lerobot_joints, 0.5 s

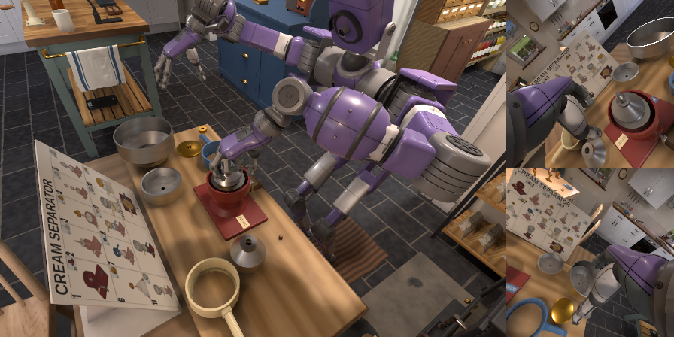R joints 136 56 -70 107 75 -95 52, 542 -234 300, 1 0 -100, 100 -9 1, 96, tips 15 -12 123, 21 106 124, 4 106 125, -13 107 122. L joints 137 45 -88 110 74 -72 49, 557 95 216, 4 1 -100, -94 34 -3, 52, tips 15 -13 125, 24 -80 125, 7 -80 125, -10 -41 66. Torso joints 337. Base. Camera 788 495 667, -41 -60 -69, -84 54 4
{"right_j1.pos": 136.1, "right_j2.pos": 55.9, "right_j3.pos": -70.5, "right_j4.pos": 106.7, "right_j5.pos": 75.4, "right_j6.pos": -95.4, "right_j7.pos": 52.0, "right_grip.pos": 100, "right_thumb_x.pos": 15.0, "right_thumb_y.pos": -12.1, "right_thumb_z.pos": 123.0, "right_index_x.pos": 21.1, "right_index_y.pos": 105.7, "right_index_z.pos": 124.2, "right_middle_x.pos": 4.0, "right_middle_y.pos": 106.4, "right_middle_z.pos": 125.3, "right_ring_x.pos": -12.5, "right_ring_y.pos": 106.8, "right_ring_z.pos": 121.6, "left_j1.pos": 136.6, "left_j2.pos": 44.7, "left_j3.pos": -87.5, "left_j4.pos": 109.8, "left_j5.pos": 74.2, "left_j6.pos": -72.2, "left_j7.pos": 48.5, "left_grip.pos": 54, "left_thumb_x.pos": 14.7, "left_thumb_y.pos": -13.1, "left_thumb_z.pos": 124.7, "left_index_x.pos": 23.6, "left_index_y.pos": -80.3, "left_index_z.pos": 125.4, "left_middle_x.pos": 6.7, "left_middle_y.pos": -79.8, "left_middle_z.pos": 125.4, "left_ring_x.pos": -9.9, "left_ring_y.pos": -40.6, "left_ring_z.pos": 66.2, "t1.pos": 337.3, "forward.pos": 0.0, "left.pos": 0.0, "turn_left.pos": 0.0}

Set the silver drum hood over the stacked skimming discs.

{"right_j1.pos": 136.2, "right_j2.pos": 55.9, "right_j3.pos": -70.5, "right_j4.pos": 106.7, "right_j5.pos": 75.4, "right_j6.pos": -95.5, "right_j7.pos": 52.0, "right_grip.pos": 100, "right_thumb_x.pos": 14.9, "right_thumb_y.pos": -12.0, "right_thumb_z.pos": 123.1, "right_index_x.pos": 21.1, "right_index_y.pos": 105.6, "right_index_z.pos": 124.2, "right_middle_x.pos": 3.9, "right_middle_y.pos": 106.3, "right_middle_z.pos": 125.3, "right_ring_x.pos": -12.6, "right_ring_y.pos": 106.7, "right_ring_z.pos": 121.6, "left_j1.pos": 130.8, "left_j2.pos": 54.3, "left_j3.pos": -90.7, "left_j4.pos": 108.4, "left_j5.pos": 67.6, "left_j6.pos": -69.9, "left_j7.pos": 52.2, "left_grip.pos": 54, "left_thumb_x.pos": 14.8, "left_thumb_y.pos": -12.8, "left_thumb_z.pos": 124.7, "left_index_x.pos": 23.6, "left_index_y.pos": -79.8, "left_index_z.pos": 125.5, "left_middle_x.pos": 6.7, "left_middle_y.pos": -79.3, "left_middle_z.pos": 125.3, "left_ring_x.pos": -9.9, "left_ring_y.pos": -40.6, "left_ring_z.pos": 66.3, "t1.pos": 336.5, "forward.pos": 0.0, "left.pos": 0.0, "turn_left.pos": 0.0}
